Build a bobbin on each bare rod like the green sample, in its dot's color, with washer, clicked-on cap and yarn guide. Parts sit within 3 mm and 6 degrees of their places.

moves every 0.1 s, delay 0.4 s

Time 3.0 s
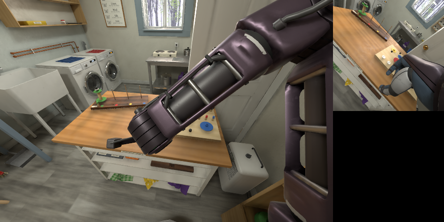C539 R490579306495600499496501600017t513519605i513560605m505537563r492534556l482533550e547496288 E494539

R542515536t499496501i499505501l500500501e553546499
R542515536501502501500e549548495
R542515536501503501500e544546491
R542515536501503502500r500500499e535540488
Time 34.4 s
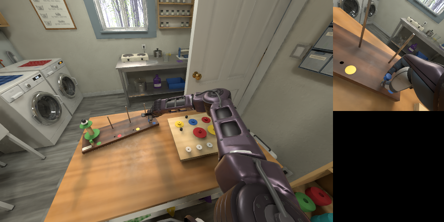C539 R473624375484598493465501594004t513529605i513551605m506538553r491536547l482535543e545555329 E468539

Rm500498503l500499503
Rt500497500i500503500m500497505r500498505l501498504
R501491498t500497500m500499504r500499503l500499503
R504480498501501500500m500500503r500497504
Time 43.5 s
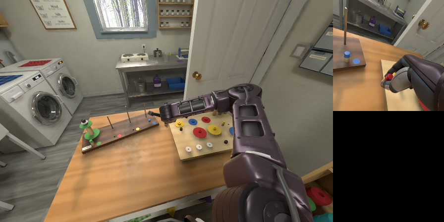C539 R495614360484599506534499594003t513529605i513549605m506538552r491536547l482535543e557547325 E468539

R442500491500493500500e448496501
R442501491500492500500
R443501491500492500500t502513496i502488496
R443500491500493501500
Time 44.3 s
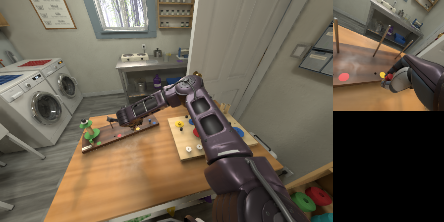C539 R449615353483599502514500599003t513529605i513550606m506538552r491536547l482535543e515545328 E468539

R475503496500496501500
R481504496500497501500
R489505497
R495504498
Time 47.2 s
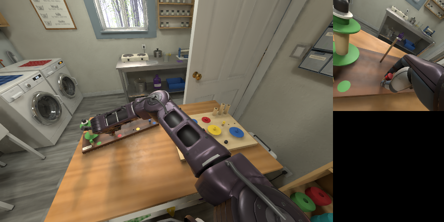C539 R425622350483598500503500600003t514529605i513550606m506538552r491536547l482535543e496553321 E468539

hold
R499500499
R499501499
hold
R500502498
R500503498
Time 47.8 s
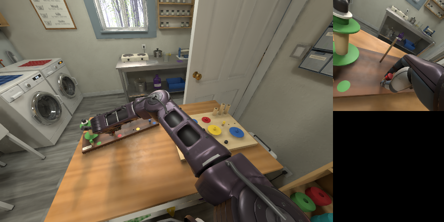C539 R425622350483598500503500600003t514529605i513550606m506538552r491536547l482535543e496553321 E468539

R500499499
R500499499
hold
hold
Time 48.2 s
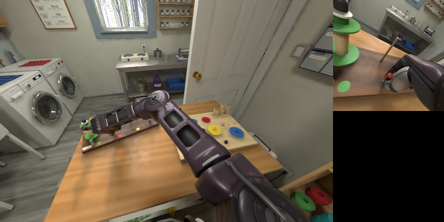C539 R425622350482598501503500600002t514529605i513550606m506538552r491536547l482535543e495554321 E468539

hold
hold
R500498499501500500500t500510497i502489496
R500496498t499506498i501492497m500500501
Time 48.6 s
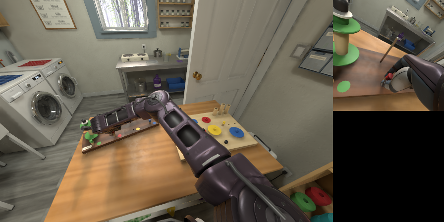C539 R425622350483598500503500600002t514529605i513550606m506538552r491536547l482535543e495553321 E468539

Rt499505499i501494498m500499502r500500501l501500501
Rr500500502l501499501
Rt500506498m500499502l501499502
hold
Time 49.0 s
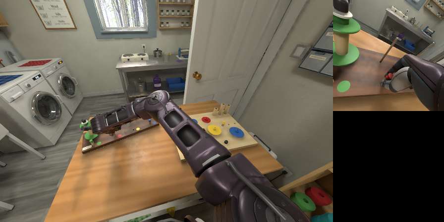C539 R425621349483598501503499600003t514529605i513549605m506538552r491536547l482535543e496553321 E468539

hold
R499499500
R498500501m499500501r500499501
R498502501
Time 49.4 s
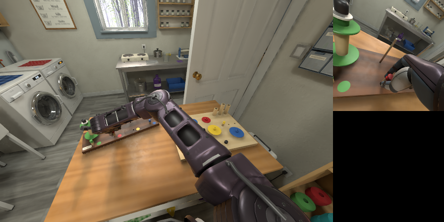C539 R425621349483598501503499600003t513528605i513549605m506537555r491536549l482534545e496553321 E468539

R498503500
R499504499
R500504499
R500504499
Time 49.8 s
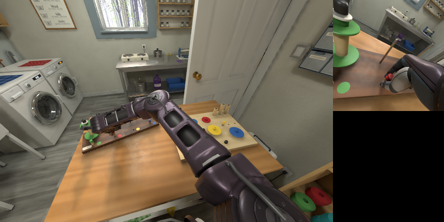C539 R425621350482598501503499600003t513528605i513549605m505537556r491535550l482534545e495553321 E468539

R500504499
R500505499
R500505499
R500503499
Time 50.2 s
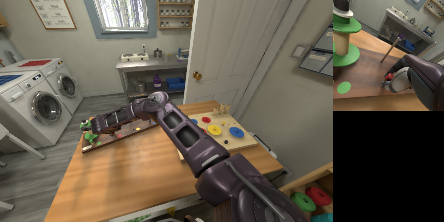C539 R424623350482598501503499600003t513528604i513549605m505537556r491535550l482534545e495555321 E468539

hold
hold
Rt501505499i500496499
R500500499t500502500i500499500
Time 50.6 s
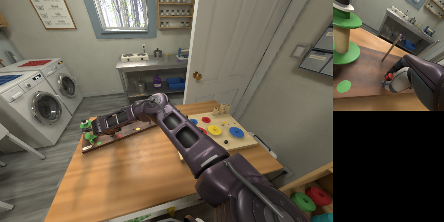C539 R424625350483598501503499600003t513528604i513549605m505537556r491535550l482534545e494556320 E468539

Rt500499500i500501500
Rt500497500i500503500
Rt500496500i500504500
hold
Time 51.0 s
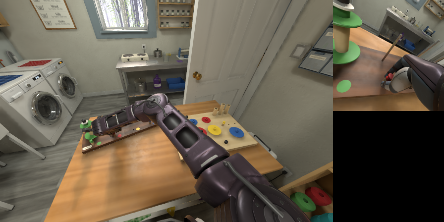C539 R424625350483598501503499600003t513528605i513550606m505537556r491535550l482534545e494556321 E468539

Rm500500502r500500502l500500501
Rm500501503r500499503
R501498499t500497500i499504500m500501503r500499504
R507493500500501500500m500501503r500499503l500500501
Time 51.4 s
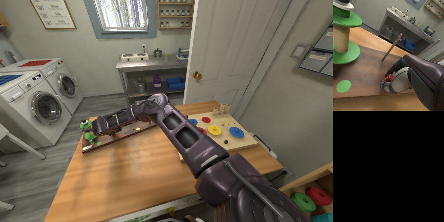C539 R425625350483598501503499600008t513524605i513553606m505537556r491535550l482534545e494556320 E468539

R517488501500502500500m500500502l500500501
R533487503500504500500r500500502l500500501
R547490504500505500500m500500501l500500501e540485516
R556493506500506500500m500500501l500500501e544484515
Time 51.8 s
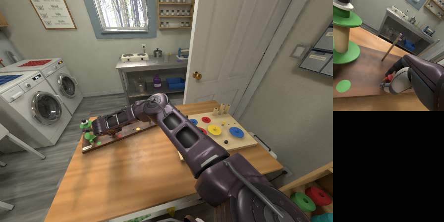C539 R426624350483598501504499600013t513522605i513557606m505538559r491534554l482534546e496555321 E468539

R558495505499506499500l500500501
R559497505499507499500l500500501
R558497506500507500500m500499501
R559497506500507500500e551494503
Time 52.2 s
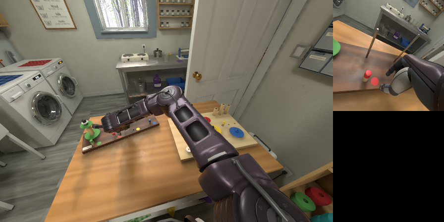C539 R442620352482598503510499599014t513521605i512558606m505538561r491533555l482534548e510550327 E468539

R558496506500506499500e550492499
R559496505500506499500m500500501l501500501e551494496
R558497505500507499500e552498493
R559496506500507500500e553499489
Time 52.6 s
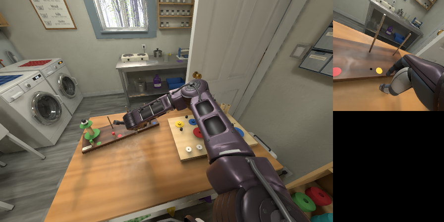C539 R466619355482598504519500598014t513521605i512558606m505537562r491534556l481534548e530547330 E468539

R559497505500507500500l500499501
R558496505500507500500
R558497505500507499500
R558496506500506499500
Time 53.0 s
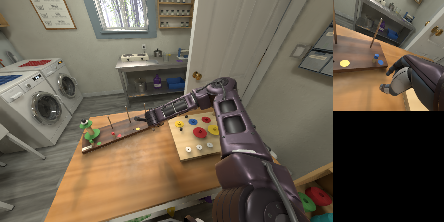C539 R489618358483598505528500596014t513521605i512558606m505537562r491534556l482534549e551545327 E468539

R558497506500506499500
R557497506500507500500
R558497506500507500500
R557496506500507500500
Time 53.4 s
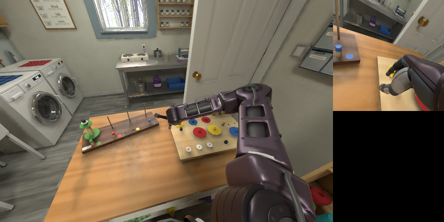C539 R513616360484598507537500593014t513521605i512558606m505537562r491533556l482533550e572548318 E468539

R557496506500506499500
R558497506500507499500
R558497506500507500500
R558496507500507500500
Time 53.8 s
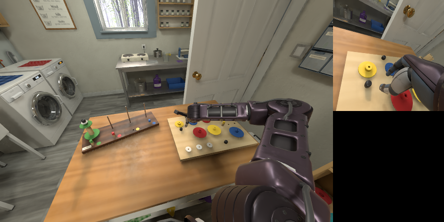C539 R536615363484598508545500589014t513521605i512558606m505537562r491533556l482533550e589554304 E468539

R558496507500507499500
R557497506501506499500
R556498506501506500500
R552500505500506500500
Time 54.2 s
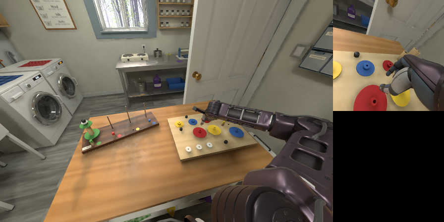C539 R557614365485598509552500585014t513521605i512558606m505537562r491533556l482533550e597558294 E468539

R545503505500506499500
R533508504500504499500
R521511503501503499500
R510510501
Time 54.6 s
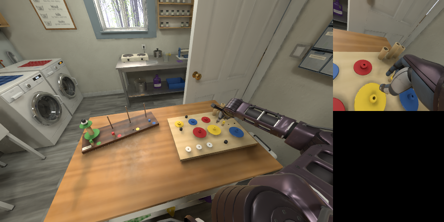C539 R583613368486598510560500580014t513521605i512558606m505537562r491533556l482533550e602561283 E468539

R502505500
R499502500500500500500
R498500500
hold
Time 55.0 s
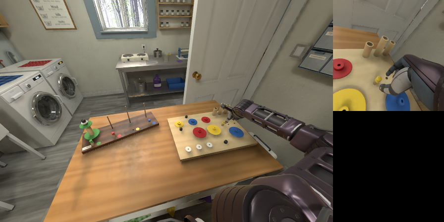C539 R593617370487598512564499577014t513521605i512558606m505537562r491533556l482533550e602561282 E468539

hold
hold
hold
R498500500
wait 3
R496503502
R493508505
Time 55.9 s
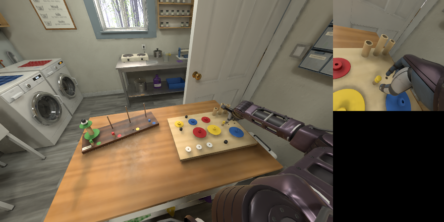C539 R593618370487598511564500577014t513521605i512558606m505537562r491533556l482533550e602561282 E468539

R493514506
R495516504499500500500t500506500i500493500
R497514502
R497510501t500506500i501493500
R498507500t500506500i501493500
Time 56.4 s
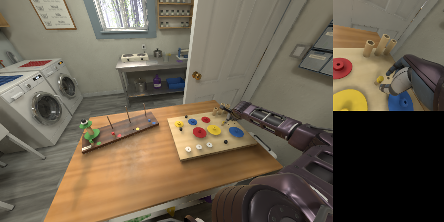C539 R592619371487598512564500577014t513521605i512558606m505537562r491533556l482533550e602561284 E468539

Rt500505500i501493500
Rt500504498i500495498
Rt501508497i502491496m500500498r500500498l500500499
R499501500t501513495i502487494m500500497l501500498
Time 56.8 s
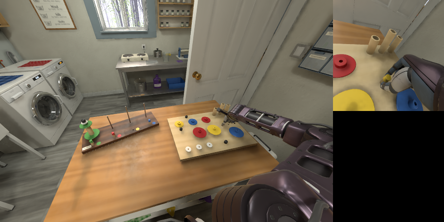C539 R591625372487599511564500577005t513527605i513551606m505537563r491533556l482533550e600560287 E468539

Rr500500497
Rm500500497l501500498
R499500499m500500497r500500498l501500498
Rt502512496r500500498
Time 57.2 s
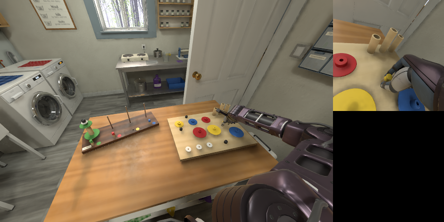C539 R591626372487599511564500577003t513527605i513549606m505537562r491533555l482533550e600560287 E468539

Rm500500497r500500498l500500498
hold
Rm500500498r500500498l500500498
Rm500500498r500500498
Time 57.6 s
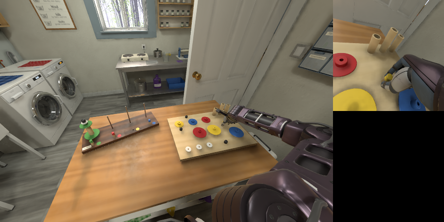C539 R591626372487599511564500577003t512528604i513549605m505537558r492533552l483533547e600560288 E468539

R499497500
R499492499m500500498r500501498l500501499
R499483499
R499473500
R490471499500499500500
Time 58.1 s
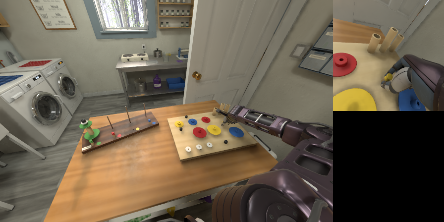C539 R591626372487599511564500577003t513528604i513549605m505537555r492533550l482533545e600560288 E468539

R475478498500496500500m500501499r500501499l500501499
R459487497500494500500
R449494497500492500500
R443498496500491500500
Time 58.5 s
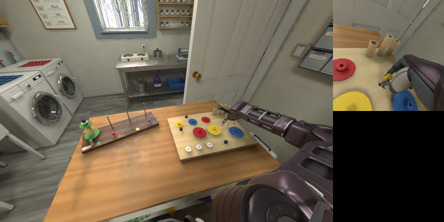C539 R590617372487599511563500577003t513528604i513549605m505537554r492534548l482534544e601560285 E468539

R442500496500491500500
R443500496500491500500r499501500
R443501496500491500500
R443501496500491500500
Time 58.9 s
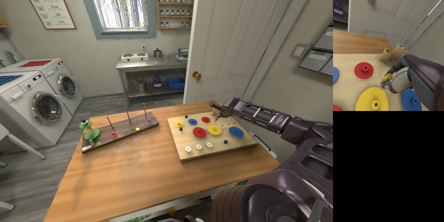C539 R571614371486599510555500583003t513528604i513549605m505538553r492535547l482535543e599558289 E468539

R443501496500491500500
R443500496500491500500
R442500495500491501500
R442500495500490501500
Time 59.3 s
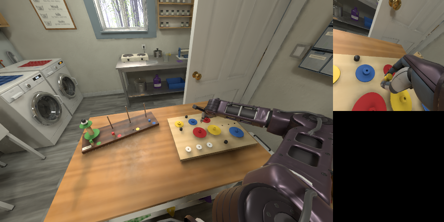C539 R548614369485599508545500590003t513528604i513549605m505538553r491536547l482535543e593556299 E468539

R443501495500490500500
R443501496500491500500
R443501496500491500500
R443500496500491500500
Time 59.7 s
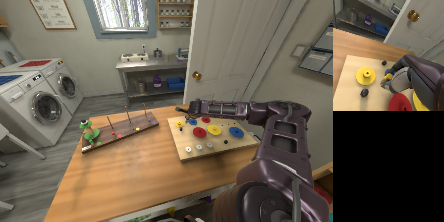C539 R526615368484598506533500594003t513528604i513549605m505538553r491536547l482535543e583554310 E468539

R443500495500491500500
R443500495500491500500
R444501495500491500500
R444500496500491501500
